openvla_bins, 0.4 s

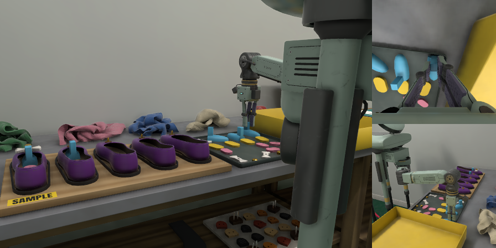R 252 -8 1226, -1 98 21, 80 -12 59, 15. Base. Camera 1131, 1 -98 -21

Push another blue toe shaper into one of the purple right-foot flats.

126 94 119 128 125 127 20 128 128 128
